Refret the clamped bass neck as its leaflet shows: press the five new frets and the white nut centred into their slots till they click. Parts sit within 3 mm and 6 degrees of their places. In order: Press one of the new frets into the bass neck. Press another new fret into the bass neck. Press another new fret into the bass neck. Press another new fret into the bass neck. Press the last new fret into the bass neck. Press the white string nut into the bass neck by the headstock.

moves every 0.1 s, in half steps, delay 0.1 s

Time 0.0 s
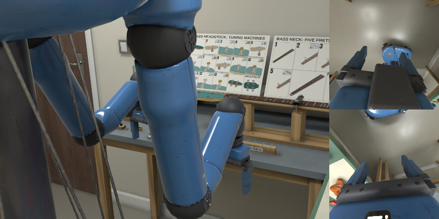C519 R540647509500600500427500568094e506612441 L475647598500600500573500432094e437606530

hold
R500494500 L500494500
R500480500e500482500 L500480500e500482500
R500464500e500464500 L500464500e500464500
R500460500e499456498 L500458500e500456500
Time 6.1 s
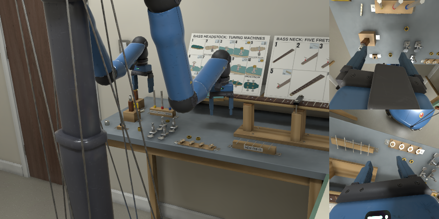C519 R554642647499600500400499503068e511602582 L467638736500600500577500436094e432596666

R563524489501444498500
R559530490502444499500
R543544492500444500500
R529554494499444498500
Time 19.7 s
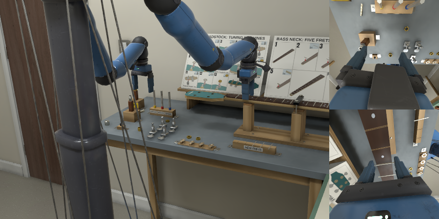C519 R586636681500600500449500414055e539575617 L467638736500600500577500436094e432596666

R499514498
R499520498
R499526498
R499526498
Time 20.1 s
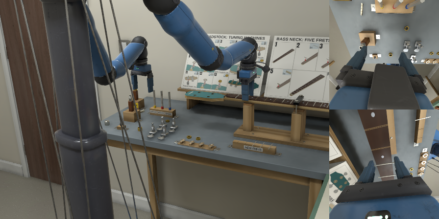C519 R586637681501600501449501414055e539575617 L466637736500600500577500436094e432596666

hold
hold
hold
R501506498
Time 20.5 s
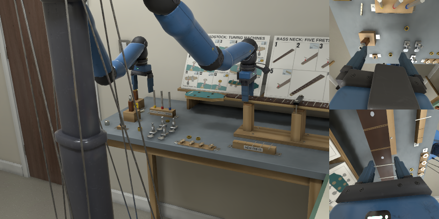C519 R586638681500600501449501414055e539575617 L466638736500600500577500436094e432596666

R501496498
R499494498
hold
hold
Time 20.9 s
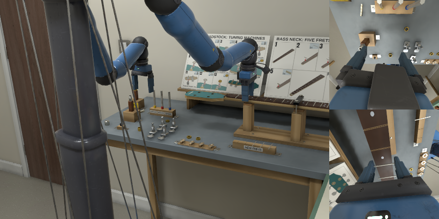C519 R586638681500600500449500414055e538575617 L467638737500600500577500436094e432597666

hold
R501496498500500500513
hold
hold
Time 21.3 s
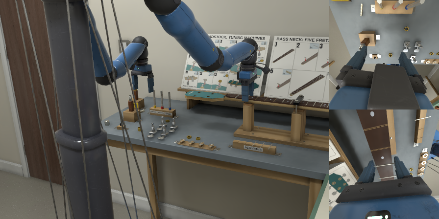C519 R586638681500600500449500414055e538575617 L467638737500600500577500436094e432596666

hold
R500498500
R498496501
R498494501
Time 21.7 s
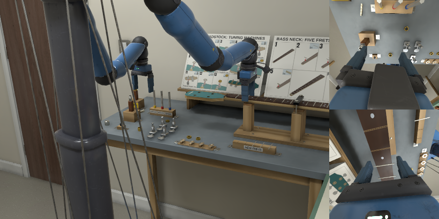C519 R587637681500600500449500414068e539575617 L467638736500600500577500436094e432596666

R500492500
R499482496
R498470486
R499470459
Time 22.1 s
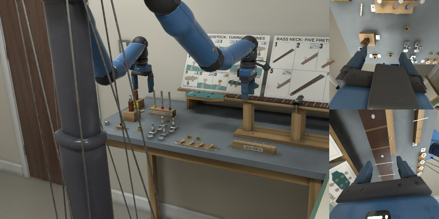C519 R586634680500600500449500414068e538575616 L467638737500600500577500436094e432596666

R497478430
R497494409
R497512401
R497540407
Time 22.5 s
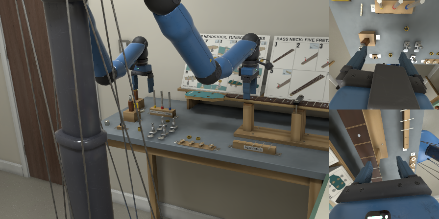C519 R586630665500600501449501414068e535585606 L467638736500600500577500436094e433596666

R496564420
R497578428
R498580434498498501500
R499582436
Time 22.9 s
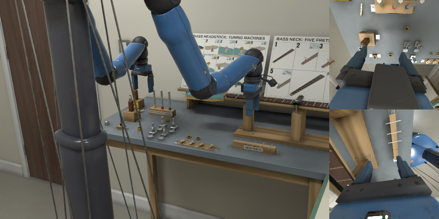C519 R585645647500600500450500414068e529594593 L467638736500600500577500436094e432596666

R499582438
R499574452
R498564469
R498546486
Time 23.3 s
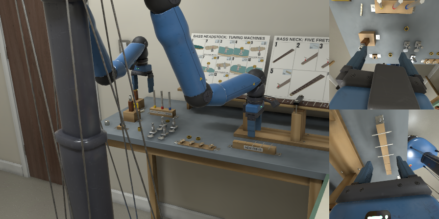C519 R585662636499600500450500413068e524598585 L467638736500600500577500436094e432596666

R499530496
R501514502
hold
hold
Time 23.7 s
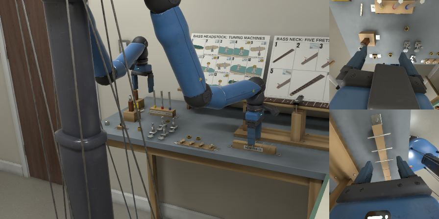C519 R584668635500600500450500413068e524599584 L467638737500600500577500436094e432596666

hold
hold
R499514498
R500526500
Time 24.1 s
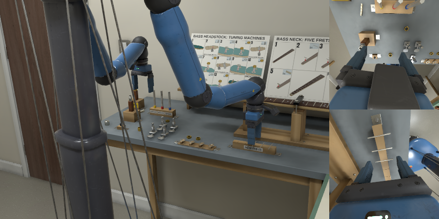C519 R584668635500600500450500413068e524599584 L467638736500600500577500436094e432596666

R500522500
R500514500
hold
hold
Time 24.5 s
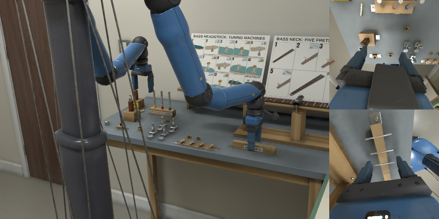C519 R584673635500600500450500413068e524598584 L467638736500600500577500436094e432596666

hold
hold
R500500500500500500476
hold
hold
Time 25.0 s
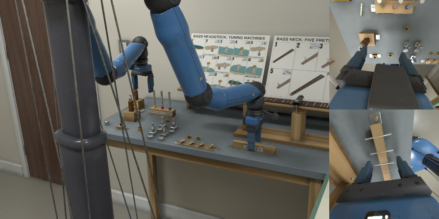C519 R584673635500600500450500413068e524598584 L467638736500600500577500436094e432596666

hold
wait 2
R499498498
R499486498
R498470501
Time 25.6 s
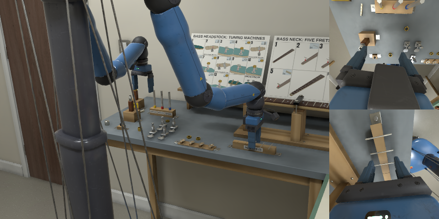C519 R584673634500600500450500413055e524598584 L467638736500600500577500436094e432596666

R500448508
R505432517
R509422533
R513418546
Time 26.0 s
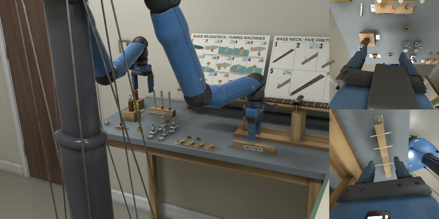C519 R585662636500600500450500413055e524598585 L467638736500600500577500436094e432596666

R516418556
R516420558
R515420560
R515424562
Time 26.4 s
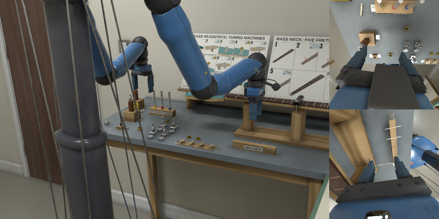C519 R588644648500600500450500413055e530593593 L467638736500600500577500436094e432596666

R519444574
R521470583
R520490580
R519504567
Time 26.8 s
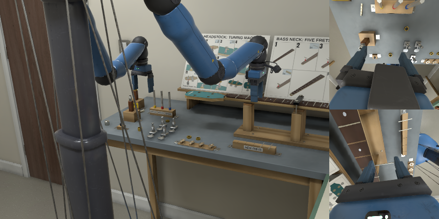C519 R592632664499600499450499413055e539583606 L467638736500600500577500436094e432596666

R513508548
R508506529
R503502512
hold
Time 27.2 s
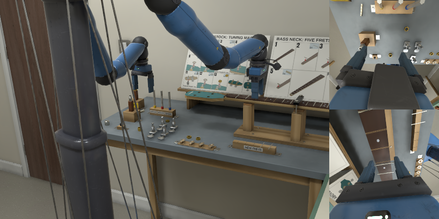C519 R596633675499600499450499413055e544573615 L467638737500600500577500436094e432596666

hold
hold
R500508500
R500516500
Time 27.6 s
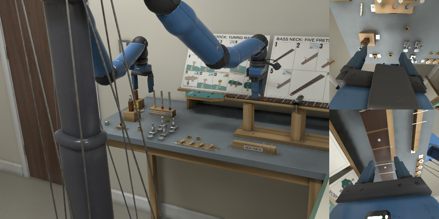C519 R596633675500600500450500413055e544573615 L467638736500600500577500436094e432596666

R500514500
R500510500
R500510500
R500514500
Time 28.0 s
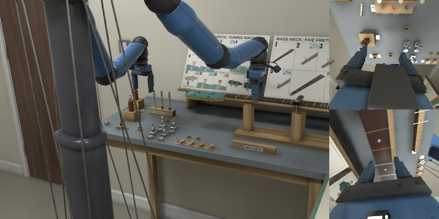C519 R596636676500600500450499413055e544573615 L467638736500600500577500436094e432596666

R499522498
R499528498
hold
R499522498
